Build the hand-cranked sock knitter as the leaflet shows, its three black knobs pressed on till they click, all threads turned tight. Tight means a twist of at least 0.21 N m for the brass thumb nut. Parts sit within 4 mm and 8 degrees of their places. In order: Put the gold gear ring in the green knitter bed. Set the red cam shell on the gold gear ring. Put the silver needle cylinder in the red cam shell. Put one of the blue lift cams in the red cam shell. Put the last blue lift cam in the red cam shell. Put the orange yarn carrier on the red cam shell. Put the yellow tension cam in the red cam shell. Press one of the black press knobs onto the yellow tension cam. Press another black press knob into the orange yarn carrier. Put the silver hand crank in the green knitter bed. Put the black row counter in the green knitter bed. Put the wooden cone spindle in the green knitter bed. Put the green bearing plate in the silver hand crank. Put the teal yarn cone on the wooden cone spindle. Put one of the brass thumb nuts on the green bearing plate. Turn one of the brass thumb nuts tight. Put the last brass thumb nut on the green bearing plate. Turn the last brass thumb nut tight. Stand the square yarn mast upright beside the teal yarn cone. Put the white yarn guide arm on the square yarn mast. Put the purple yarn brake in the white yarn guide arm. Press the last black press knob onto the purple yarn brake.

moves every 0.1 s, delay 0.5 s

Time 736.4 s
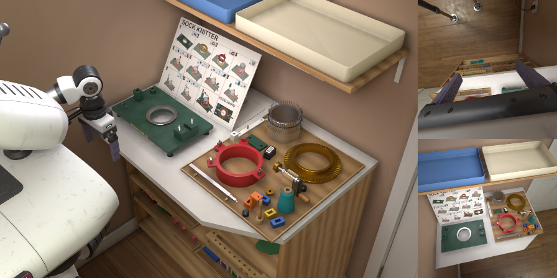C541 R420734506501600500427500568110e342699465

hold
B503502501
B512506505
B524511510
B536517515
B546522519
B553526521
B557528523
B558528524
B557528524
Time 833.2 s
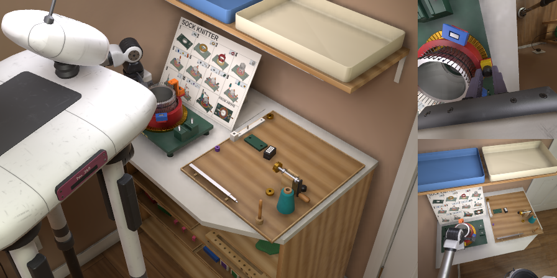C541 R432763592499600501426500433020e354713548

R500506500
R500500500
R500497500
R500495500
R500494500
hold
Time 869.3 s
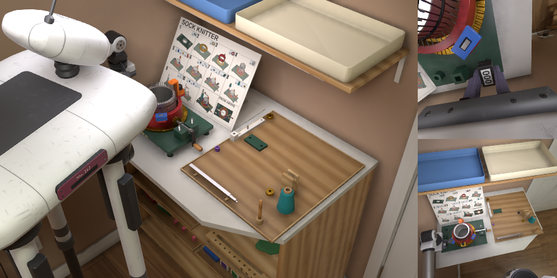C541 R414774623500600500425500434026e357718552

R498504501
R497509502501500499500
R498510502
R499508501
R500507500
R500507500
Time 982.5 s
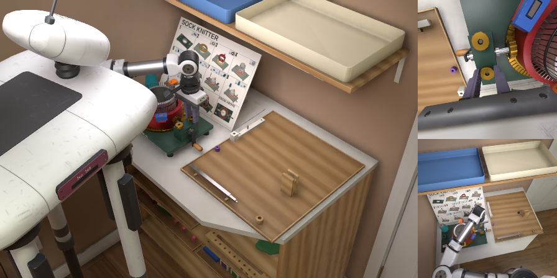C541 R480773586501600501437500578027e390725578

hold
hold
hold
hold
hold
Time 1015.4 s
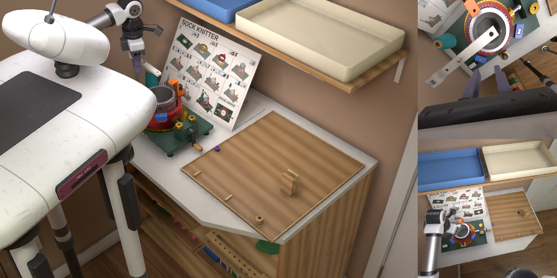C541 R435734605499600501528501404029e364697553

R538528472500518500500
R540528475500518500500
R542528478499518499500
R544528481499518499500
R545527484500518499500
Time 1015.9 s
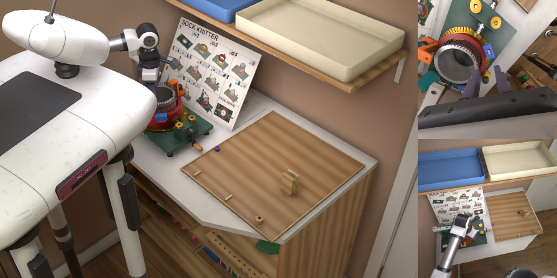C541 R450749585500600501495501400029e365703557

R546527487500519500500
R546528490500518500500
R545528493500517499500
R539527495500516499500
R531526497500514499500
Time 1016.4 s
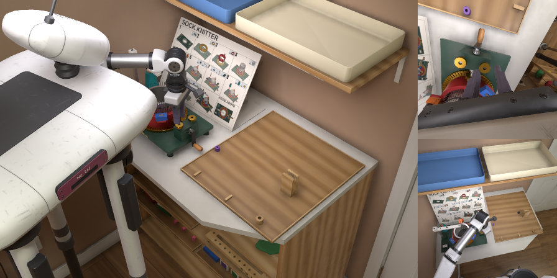C541 R472764573500600500462500407029e382708572

R521523499500511499500
R512518500500508500500
R505510500
hold
R500500500
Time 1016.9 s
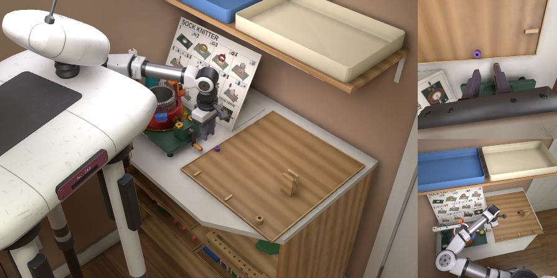C541 R495779569500600500435500424029e406715583

hold
R500501500
R500507500
R500513501
R500514501500500499500
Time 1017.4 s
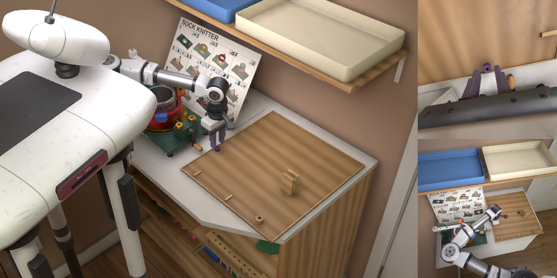C541 R502787568500600500426500433029e413719585

R500510501
R500505500
hold
hold
R499500500500500500471
hold
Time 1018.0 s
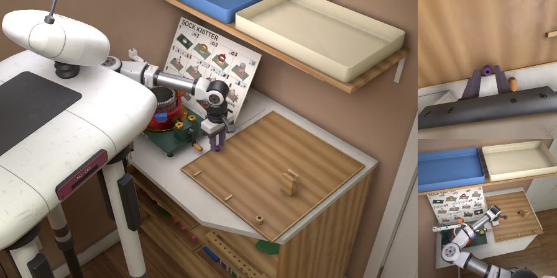C541 R502791569500600500426500433029e413721585

hold
hold
hold
hold
hold
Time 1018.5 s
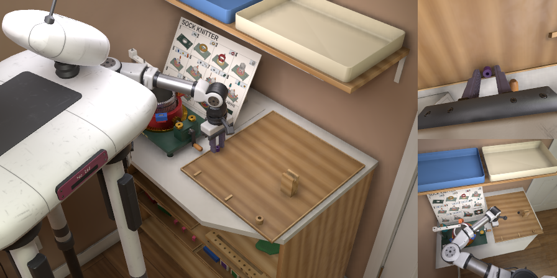C541 R501792569501600500426501433029e413722585

hold
R500491501500497500500
R499480502500494500500
R497470504500490500500
R494465508500486500500e491485497
R488460516500483501500
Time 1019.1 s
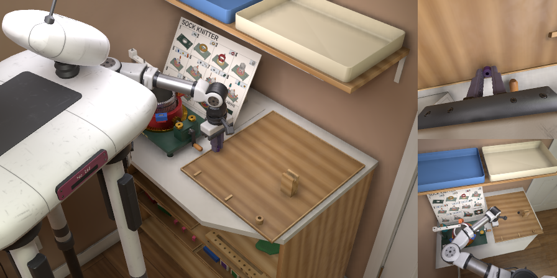C541 R501792569501600500426501433017e413722585

R482459523500480501500
R477461529500479500500
R474465532500479500500
R472467533500479500500
R471468533500479500500
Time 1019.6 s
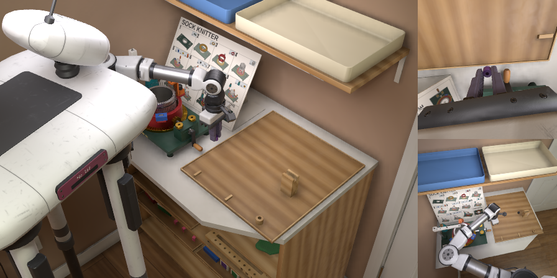C541 R500779571501600500439501421017e410717584

R471468533500479501500
R470469532500479501500
R470469531500478500500
R469468531500478500500
R468468531500479501500
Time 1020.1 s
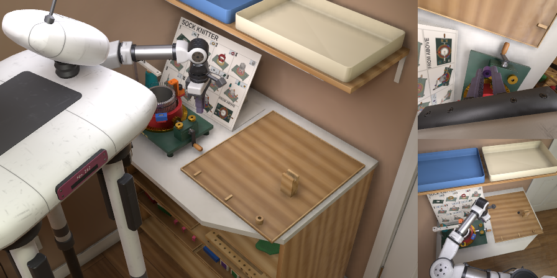C541 R486759587501600500473500404017e397707579

R467469530500479501500
R466469528500479500500
R466469526500479500500
R466471523501480501500
R467474520501482501500
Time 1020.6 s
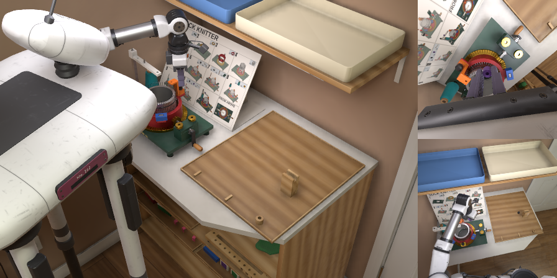C541 R469742603500600500512500401017e387699572

R468478516500484500500
R470483513500485500500
R476495509500488500500
R482506505500490501500
R491512502
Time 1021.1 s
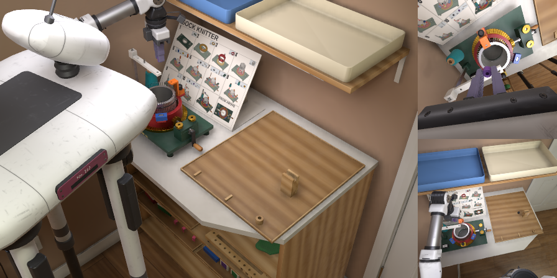C541 R451727616500600500548500412017e381691565

R497511501500498500500
R500507500
R500503500
hold
hold
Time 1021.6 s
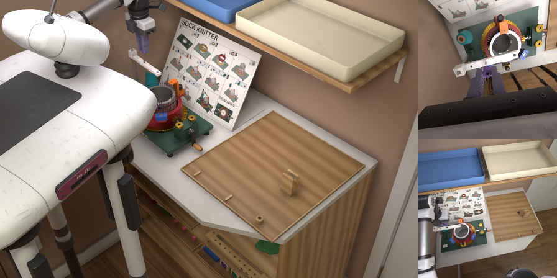C541 R438723621500600500566500425017e377688560

R501506500502500502500
R501511500504500504500
R501511500
R500508501
R500507501
R500506500
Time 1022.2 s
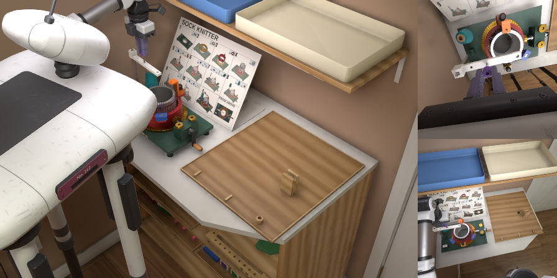C541 R438725621500600500567500426017e375690560

hold
hold
hold
R500502500
R500505500
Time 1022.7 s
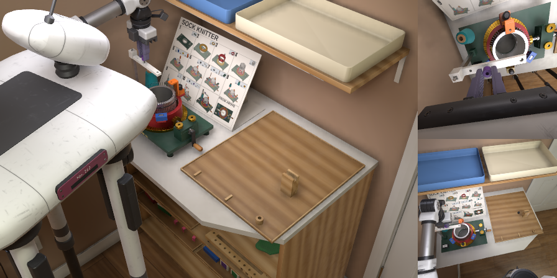C541 R438730621497600503567505426017e375690560

R499506500
R499505501
R500503501
hold
hold
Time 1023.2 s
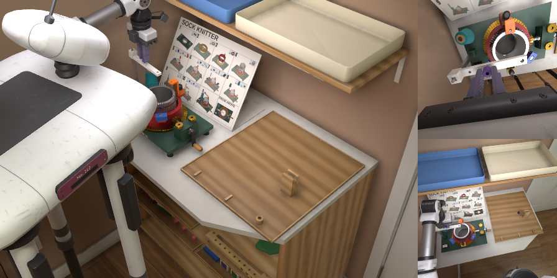C541 R438732621497600503567505426017e374691560

R500501500500500500510
R500501500500500500508
hold
hold
hold
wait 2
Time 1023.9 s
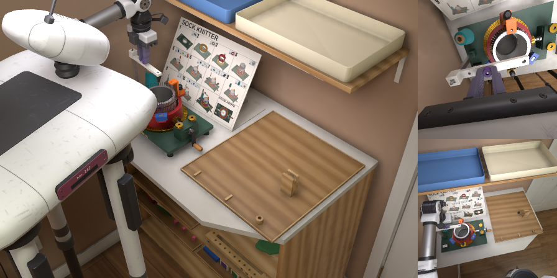C541 R438733621497600503567505426017e374692560

hold
R500495500
R500491500
R500489499
R501489499
R504489497
R508490494500500500506
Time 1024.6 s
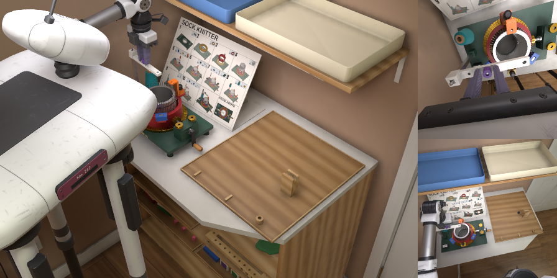C541 R438733622497600503567505426025e374692560

R515493489
R522497483
R530503476
R537509470
R541513467e513501509
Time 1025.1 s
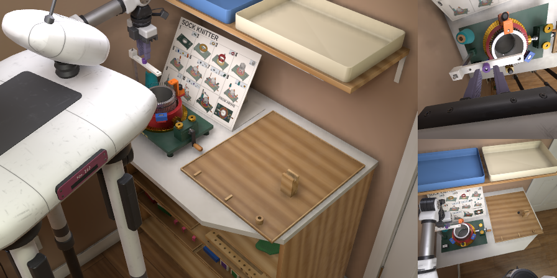C541 R439728621497600503567505426025e375689560

R542514467e516513517
R542515467499500499500e519514519
R542515467e523506516
R541515467
R541515467
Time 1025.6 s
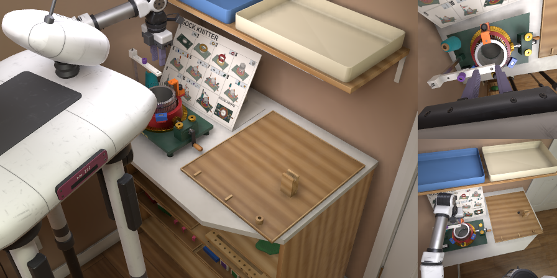C541 R454729609496600503567505426031e379687561

R542515467e531511518
R542514467499500499500e535515519
R542515467e537509515
R541516467
R540519468
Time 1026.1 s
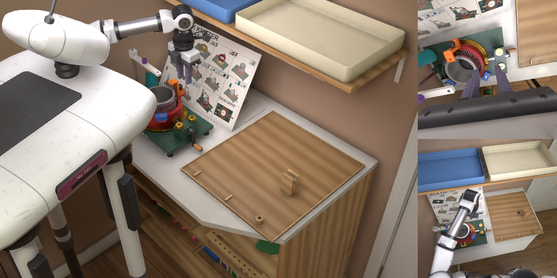C541 R477737592497600503567504426031e390690569

R539523469
R539523469
R540521469499500499500
R541517468
R542514467
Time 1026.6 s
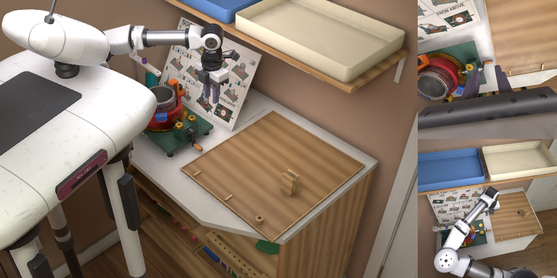C541 R499745575498600502567503426031e408693577

R542511466500500499500
R543509467
R543508467
R543508466499500499500e548509486
R541513467e545512485
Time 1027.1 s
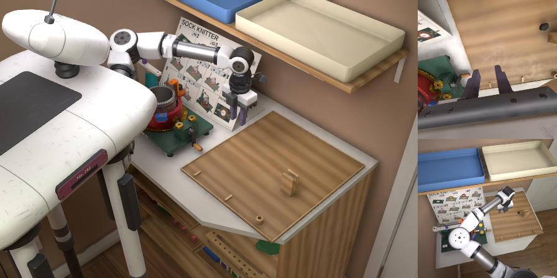C541 R521756559498600501567502426031e432695580

R538521470e543515484
R532531475500500499500
R524540481
R514542489
R506539496
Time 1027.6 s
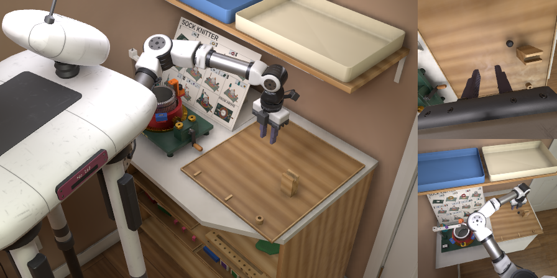C541 R544761542499600500567501426031e458697575

R501531499
R500523500
R499512500
hold
hold
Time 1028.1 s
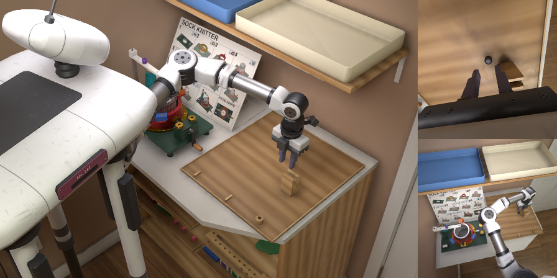C541 R557779532499600500567501426031e476707569

hold
R501507500499500499500
R501513500
R500513500
R500509500
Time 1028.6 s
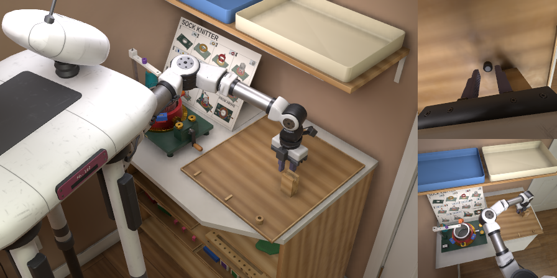C541 R557787532500600500567500426031e477712569

R500506500
R501504500
R501502500500499500500
hold
hold
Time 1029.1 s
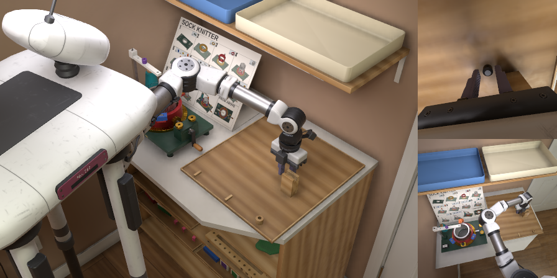C541 R558791532500600499567499426031e477714570

R500500500500500500469
hold
hold
hold
hold
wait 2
